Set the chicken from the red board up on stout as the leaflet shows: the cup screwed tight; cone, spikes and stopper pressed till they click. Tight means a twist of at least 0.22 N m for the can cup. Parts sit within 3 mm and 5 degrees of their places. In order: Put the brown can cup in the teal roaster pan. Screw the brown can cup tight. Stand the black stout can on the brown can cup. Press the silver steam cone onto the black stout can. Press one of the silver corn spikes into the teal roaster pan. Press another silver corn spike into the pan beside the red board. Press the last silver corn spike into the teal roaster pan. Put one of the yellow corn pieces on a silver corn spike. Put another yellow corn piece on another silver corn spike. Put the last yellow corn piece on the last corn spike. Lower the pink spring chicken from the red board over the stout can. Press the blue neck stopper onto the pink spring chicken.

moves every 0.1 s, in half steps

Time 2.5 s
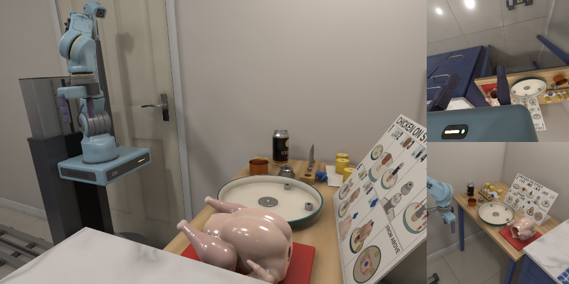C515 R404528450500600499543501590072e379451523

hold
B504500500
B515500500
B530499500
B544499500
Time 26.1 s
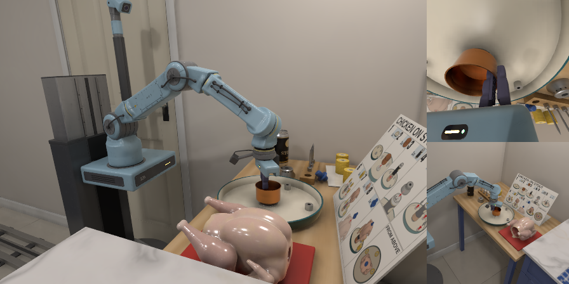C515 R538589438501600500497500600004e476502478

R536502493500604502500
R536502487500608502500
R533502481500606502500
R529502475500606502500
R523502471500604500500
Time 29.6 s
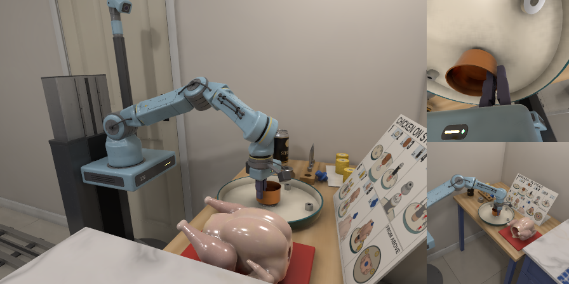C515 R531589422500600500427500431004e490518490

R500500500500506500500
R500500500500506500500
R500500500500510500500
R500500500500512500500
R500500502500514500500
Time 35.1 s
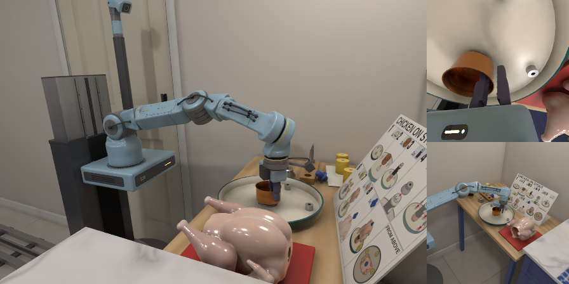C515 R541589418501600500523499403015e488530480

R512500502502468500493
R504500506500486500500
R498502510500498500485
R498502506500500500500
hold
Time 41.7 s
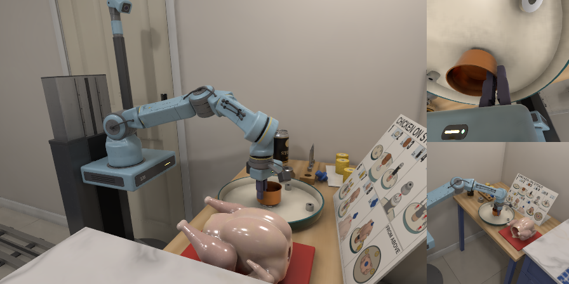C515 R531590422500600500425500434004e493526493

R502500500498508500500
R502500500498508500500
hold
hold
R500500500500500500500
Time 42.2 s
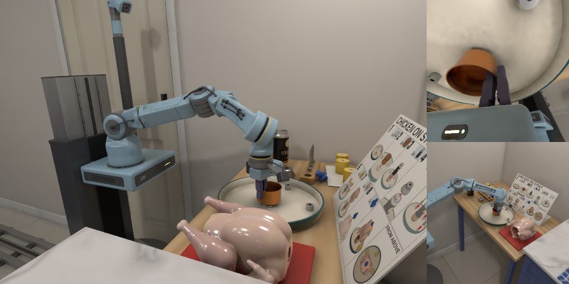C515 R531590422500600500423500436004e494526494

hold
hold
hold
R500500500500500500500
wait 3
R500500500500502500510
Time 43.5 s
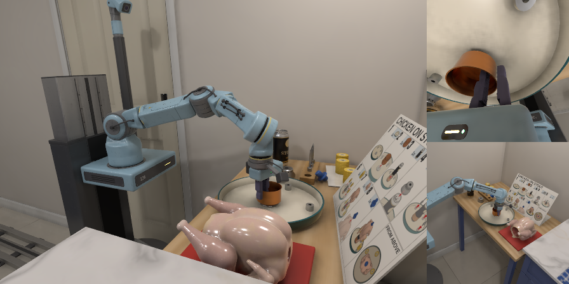C515 R531589421500600500422500437015e493526493

R504500492500474500500
R514500488500452498500
R520500487500430500500
R530502487500410500500
R536500489500398500500
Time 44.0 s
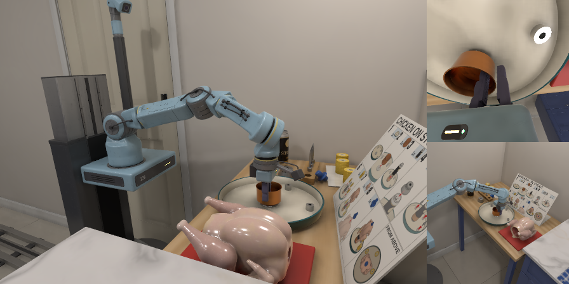C515 R535590418500600500465500406015e490527486

R534500493500402500500
R528500501500420500500
R522502505502442500500
R512500504502468500493
R504500506500484498500
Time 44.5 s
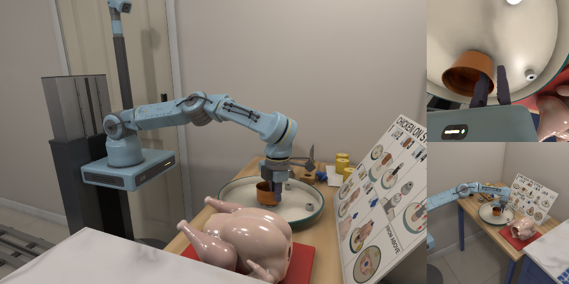C515 R542590418500600500530500405013e488531478

R500500508500496498487
R500500504
hold
hold
hold
hold
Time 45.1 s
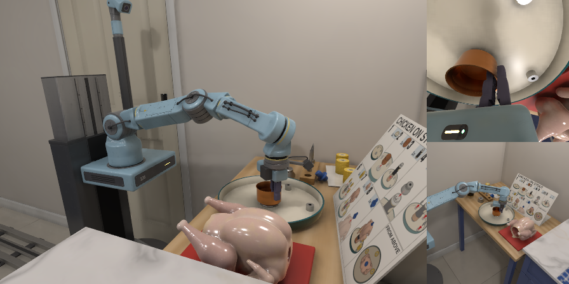C515 R542590419500600500532500405004e488529480

R500500498500506500500
R498502498500512500500
R498500496498516500500
R498500496498516500500
R498502496500516500500
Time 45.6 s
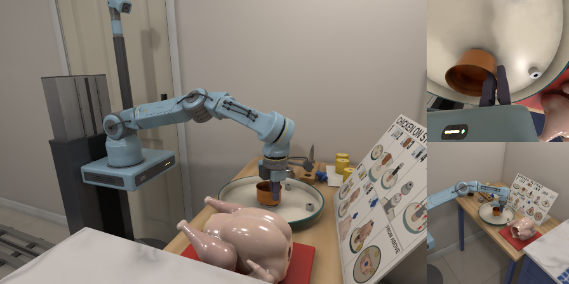C515 R541590419501600500523500403004e488528481

R498502498500514500500
R498500498498514500500
R498500498498516500500
R498500498500516500500
R498500498500516500500
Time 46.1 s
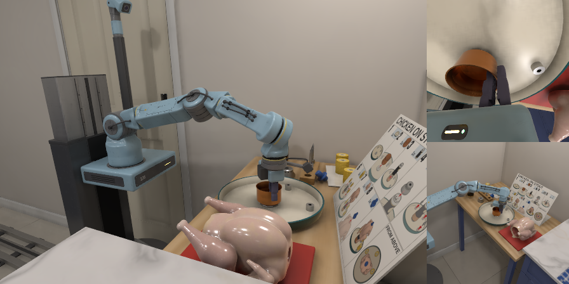C515 R540590419501600500512500401004e489528482

R496500498500516500500
R498500498500516500500
R498500498498516500500
R498500498498516500500
R498500498500516500500e504506506
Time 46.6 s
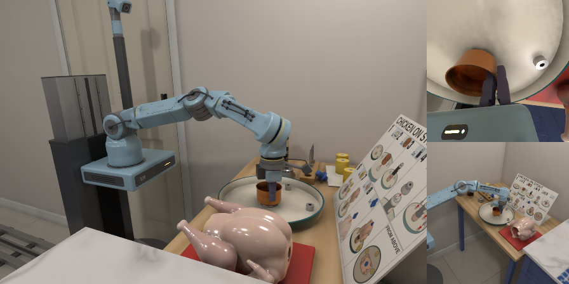C515 R538590419501600500499500400004e489527483

R498500498500516500500
R498500498498516500500
R496500498498516500500
R496500498500516500500
R498500498500516500500
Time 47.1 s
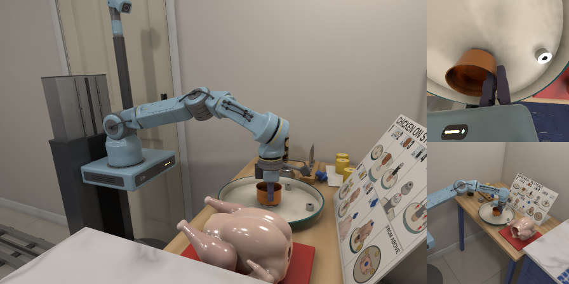C515 R537590419501600500487500401004e490527484

R498500498500514500500
R498500500498516500500
R496500500498516500500
R496500500500516500500
R496500500500516500500
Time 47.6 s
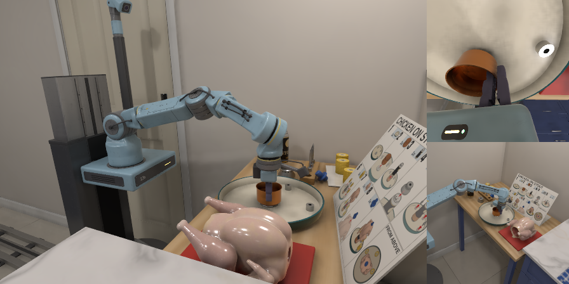C515 R536590419501600500476500403004e490527486

R498500500500516500500
R498500500500516500500
R496500500500516500500
R496500500500516502500
R496500500500516502500
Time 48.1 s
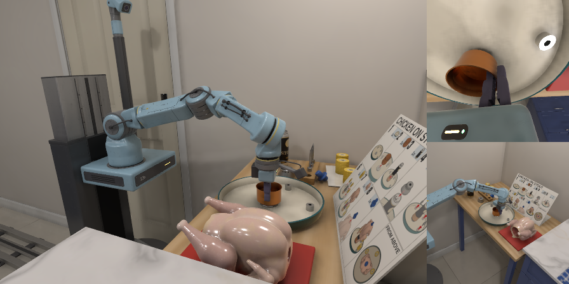C515 R535590419500600500465500406004e491526487

R498500500498512500500
R498500500498508500500
R498500500500508500500
R498500500500508500500
hold
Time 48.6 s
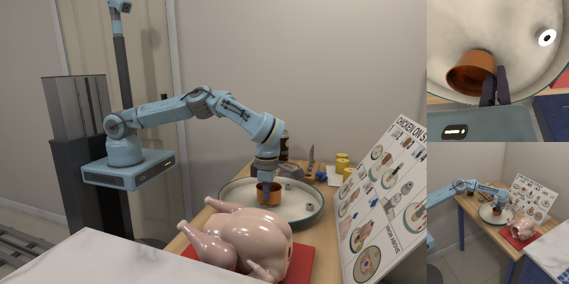C515 R535590419500600500459500409004e491526487

R500500500500506500500
R498500500500512500500
R496500500500514500500
R496500500498512500500
R498500500
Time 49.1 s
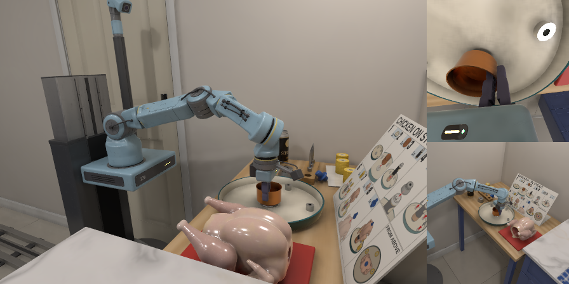C515 R534590420500600500453500412004e491526488

R498500500500506500500
R498500500500506500500
R498500500500506500500
R498500500500508500500
R496500502500512500500
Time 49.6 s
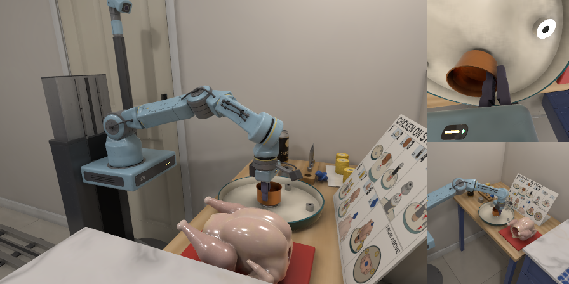C515 R534590420500600500449500414004e492526489

R496500502500512500500
R498500502500510500500
R498500500500508500500
R498500500500508500500
hold
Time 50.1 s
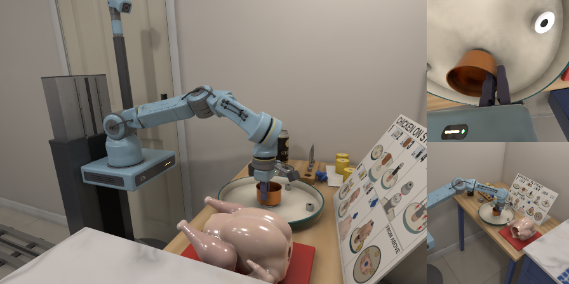C515 R533590420500600500443500418004e492526489

R498500500498506500500
R498500502498508500500
hold
R498500500500506500500
R498500502500508500500
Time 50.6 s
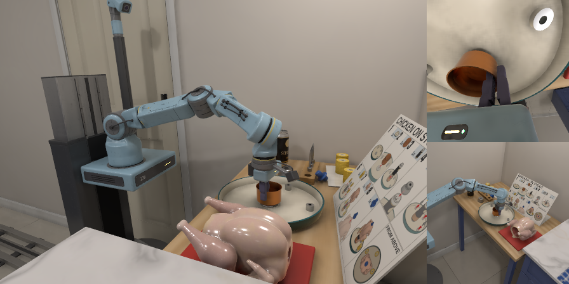C515 R533590420501600500440500420004e492526490

hold
R498500502500506502500
R496500502500508502500
R496500502500510500500
R494500504500514500500
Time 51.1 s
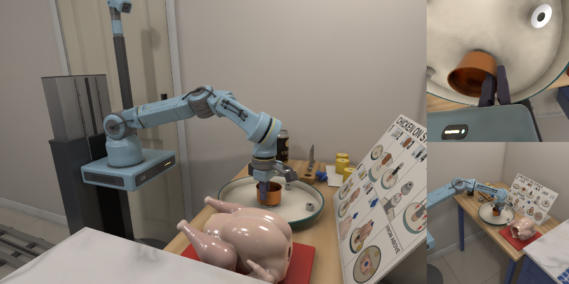C515 R533590420501600500435500424005e492526490

R492500506500516502500
R494500506500514502500
R494500506500514500500
R494500506500516500500
R494500506500514502500
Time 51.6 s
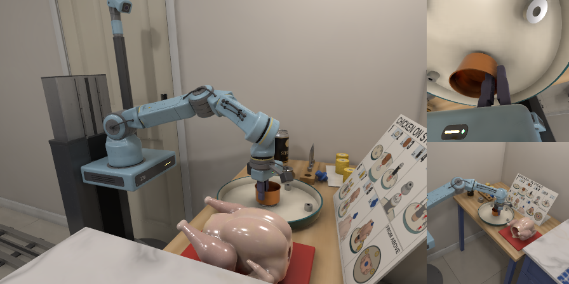C515 R532590421501600500427500431006e493526492

R496500504500510502500
R498500504500508502500
R500500500500500500500
hold
hold
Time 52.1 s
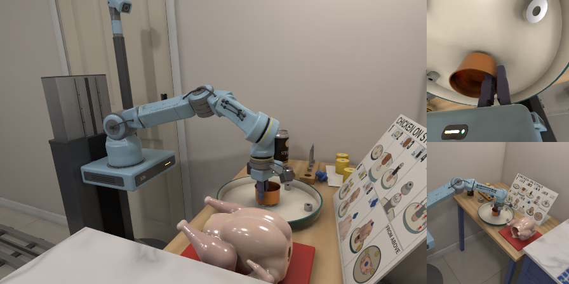C515 R532590421501600500427500431005e493526492

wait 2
R500500500500502500510
R500498500500502500503
R500498500500504500509
R498498498
R496498496500500500509
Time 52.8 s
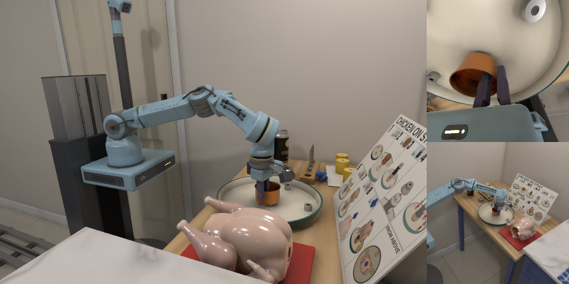C515 R532590421501600500427500432015e493526492

R496482496
R498460500500500500505
R504428506496494498500
R510404516492484494507
R517392536490474488500
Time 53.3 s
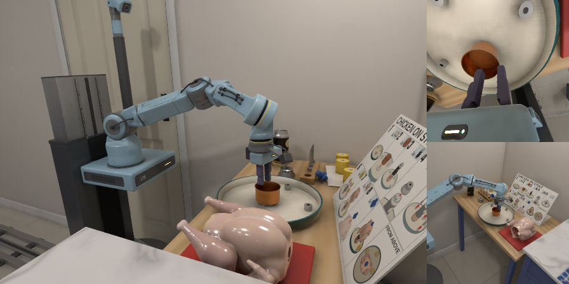C515 R532575422503600497431500428028e491516495

R525398557488468484510
R536422579487462480500
R543450597485456478510
R549474613487454476500e483444602
R549490615491458476509e482456592
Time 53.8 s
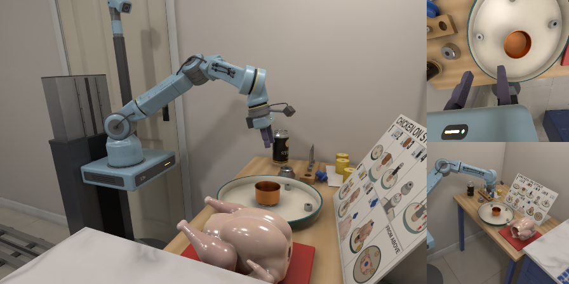C515 R542557445525596490462500408045e487496519

R551496619493460476500
R551498621495462476509
R551498621499462478500
R549498621501462478508
R547498617501462476500
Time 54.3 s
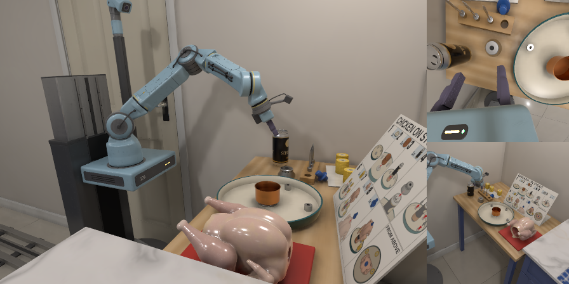C515 R556556478548588500499501400067e480486536

R545498613503464478504e483484528
R536498589502472482500e489492520
R526498565502480486500e494496510
R515498538502486492500
R507500522502492496500
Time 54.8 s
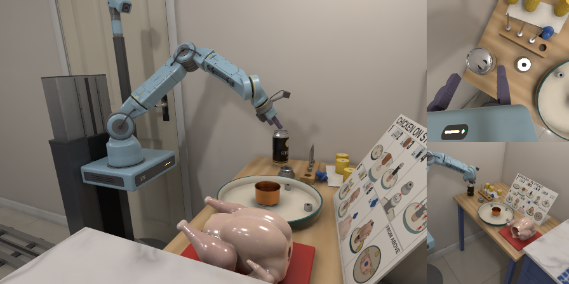C515 R565556500559579514523500403071e477483541

hold
R500500502
hold
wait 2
R510516500500498500500
R520534503498498500500
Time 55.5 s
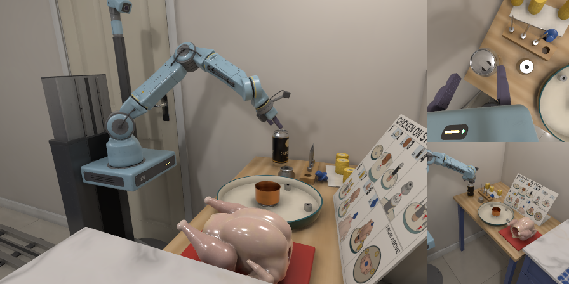C515 R566557501560579516525501403071e477484540

R526554505
R524562507
R522558505
R516544504
R508522504
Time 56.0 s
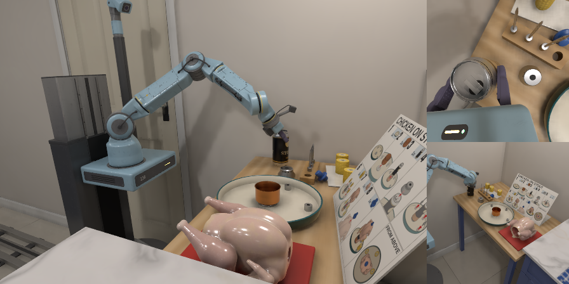C515 R572571503560579515525500403071e485494540

R502508504
R498500504
hold
R500500502
R500500502500500500491
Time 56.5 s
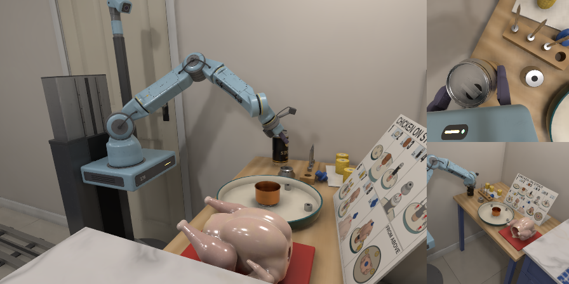C515 R572572503560579515525500403071e485494540

hold
R500500500
hold
hold
R500500500500500500495
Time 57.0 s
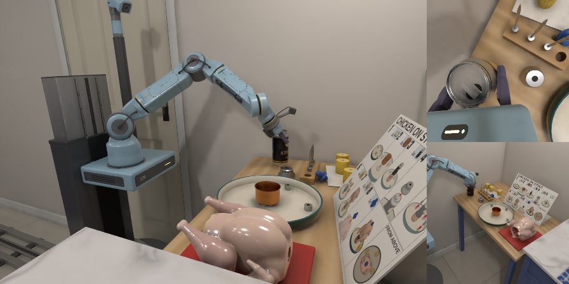C515 R572572504560579515525500403066e485494540

hold
hold
R500482500
R500464498
R496440490500504500500
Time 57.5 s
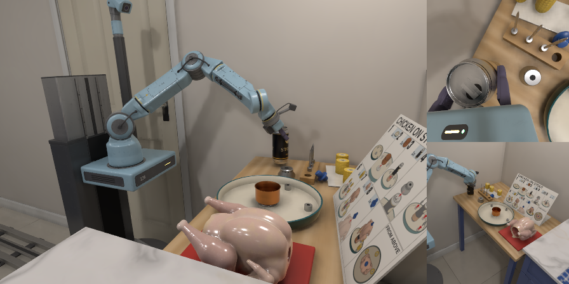C515 R572567503560579515525500403066e484492540

R491426476502510500500e480470503
R479426449502514500500
R472444423500516500500
R464468405500520500500
R463484401500524500500
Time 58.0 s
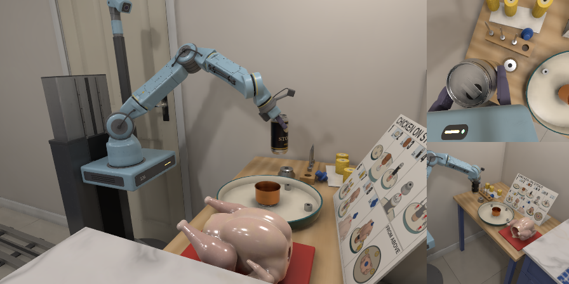C515 R565553485561579506509500400066e479485536

R461494399500522500500
R461498399500520500500
R461498399500520500500e505504458
R459498395500520500500e505508456
R459500397500518500500e505508452
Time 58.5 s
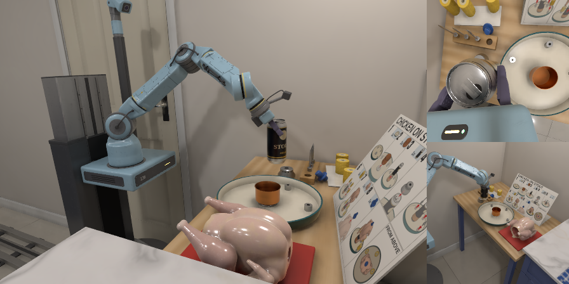C515 R554552457561579494490500400066e479485525

R461500401500518500500
R462498405500518500500
R466498415500516500500
R472498431500512500500
R479500451500510500500
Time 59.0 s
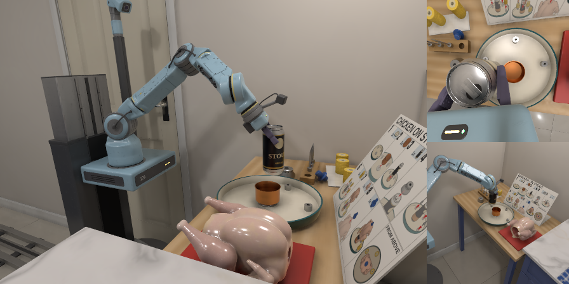C515 R545552434559579485476500403066e480487512

R489500472
R494498486
R496498494502502500500
R498498498
hold
hold
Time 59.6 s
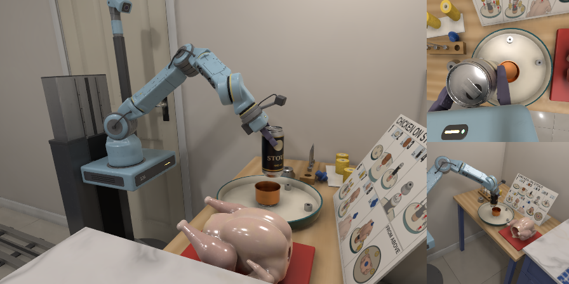C515 R544552431559579484473500404066e480488510

hold
R492500488
R485500476
R479502461
R477502459
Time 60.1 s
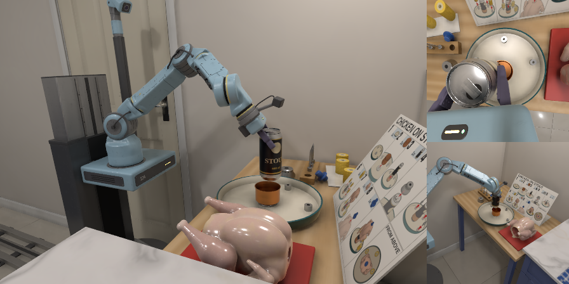C515 R540553425559579484473500404066e479489506

R479506463
R487508476500500502500
R494516490e508514492
R496524496
R498526500
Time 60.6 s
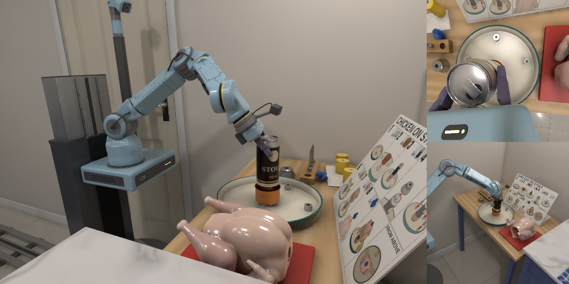C515 R538557420558580484473500404066e480491501

R498526500
R500528500
R502530502
R500526502
R498520500
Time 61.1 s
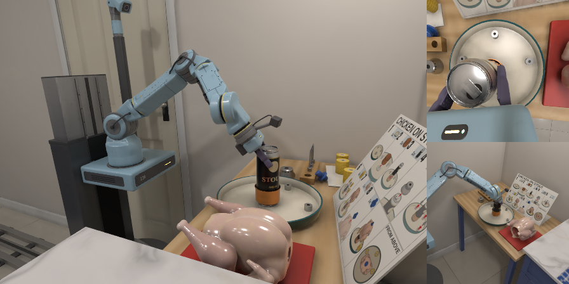C515 R538565420558580484473500404065e482494500

R498512500
hold
hold
R500500500
R500502500
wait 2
R500504500500500500510
R502504500500500500505
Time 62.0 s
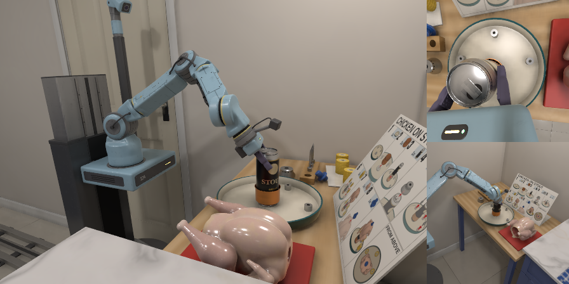C515 R538566420558580484474500404066e482495499

hold
hold
R498500500
R498500496
R494488496
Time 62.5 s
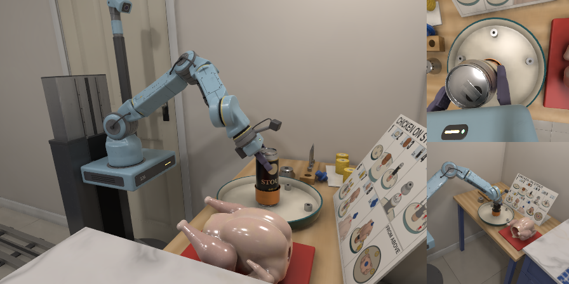C515 R538567420558580484474500404070e482495499

R488470500
R478440505
R470414509
R481412528500498502500
R514436558502492502500e487468550
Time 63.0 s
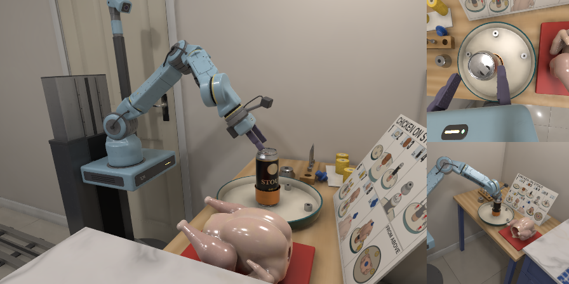C515 R532550423558580484474500403070e476484504

R548462583502488504500e502486558
R567486598500486506500
R575500602500486506500
R577512602500486504500
R572528596502484504500
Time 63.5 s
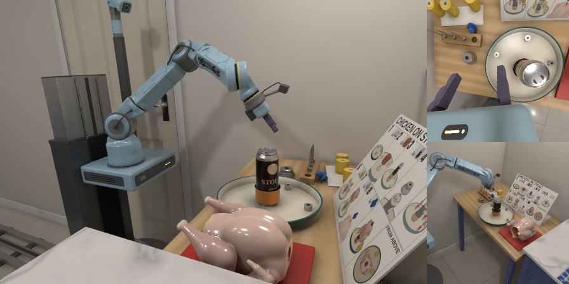C515 R550546448556582492486500401070e478484519

R566552592502484506500
R558578578500484506500
R544600561500484506500e538556519
R531610543500486504500e538560509
R523612535500486504500e536560501
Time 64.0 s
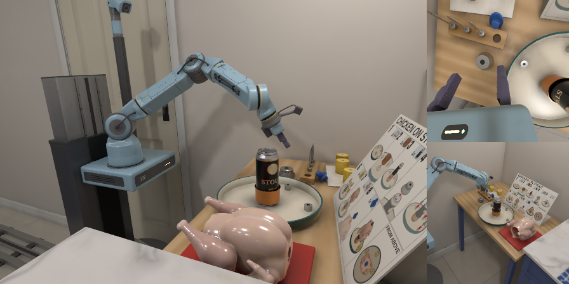C515 R564568467552585500501500400070e488497526

R517594526500488504500
R512570518500492502500
R508544512500494502500
R504522506
R502510502
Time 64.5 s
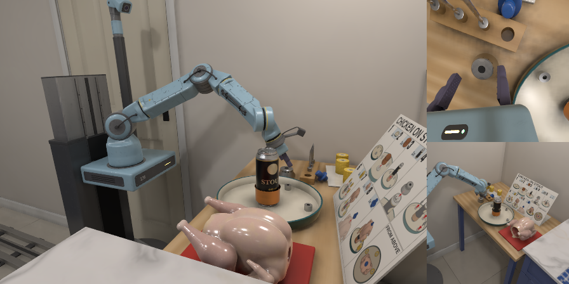C515 R567585472550587504508500400070e492506525

hold
hold
R500500500
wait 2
R502512500
R504524500
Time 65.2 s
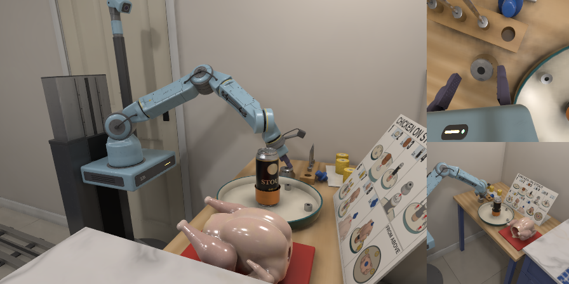C515 R568587472550587504508500400070e493507525

R506536502
R508540502
R506538502
R504528500
R502514504
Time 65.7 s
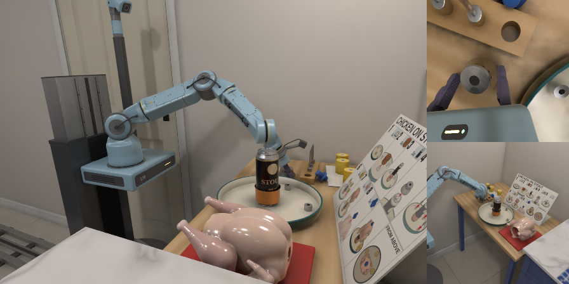C515 R569596473550587504508500400070e495513524

R500506506
hold
hold
R500500500500500500460
R500500500500500500460
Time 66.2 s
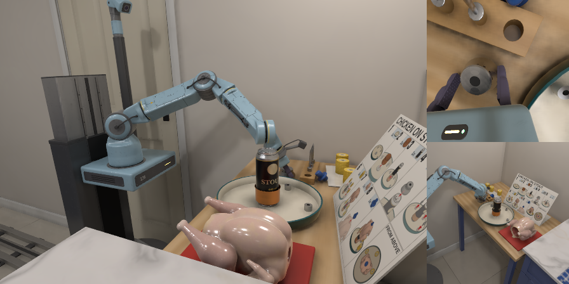C515 R569597474550587504508500400067e495513524

R500500500500500500460
R500500500500500500460
R500500500500500500490
R500500500500500500490
R500500500500500500490
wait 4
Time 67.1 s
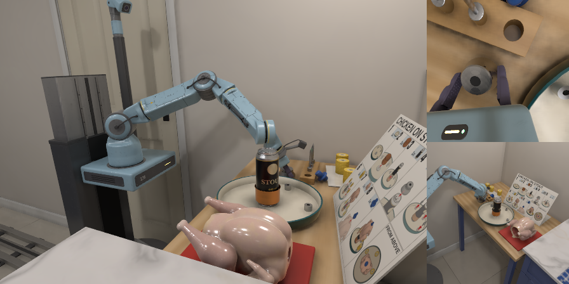C515 R569597474550587504508500400063e495513524

R498478496
R492452490
R479428467502508500500
R463418443502516500500e478452491
R454410427500520500500
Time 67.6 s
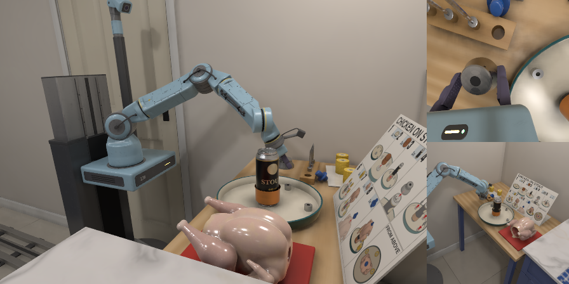C515 R564583466550587502502501400063e492505523

R452408425500522500500
R450406421500522500500
R450404421500520500500
R452408423500520500500
R456416429500518500500
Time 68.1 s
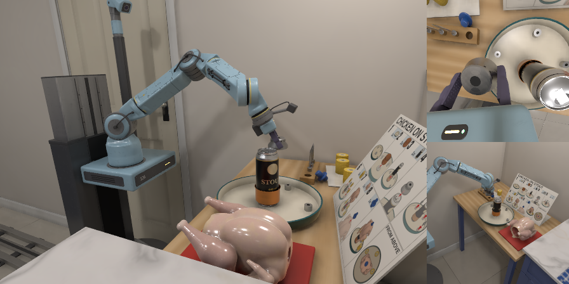C515 R551557445550586492483501401063e484492516

R463434445500514500500
R473452459500512500500
R487472478
R494486488
R498494496500502500500
